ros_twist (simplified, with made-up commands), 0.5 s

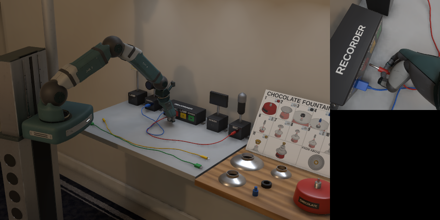R 350 589 24, -38 54 -75, 70 -36 -62, 2, tips 19 34 106, 18 58 108, 7 45 63. Base. Camera 1153 -1477 946, -34 86 -37, 93 37 1

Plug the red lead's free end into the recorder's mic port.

twist: {linear: {x: 0.007, y: 0.020, z: -0.001}, angular: {x: -0.03, y: 0.00, z: 0.07}}
gripper: {position: 0.000}
thumb: {thumb_x: 0.000, thumb_y: 0.000, thumb_z: 0.000}
index: {index_x: 0.000, index_y: 0.000, index_z: 0.000}
middle: {middle_x: 0.000, middle_y: 0.000, middle_z: 0.000}
cmd_vel: {linear: {x: 0.000, y: 0.000}, angular: {z: 0.000}}
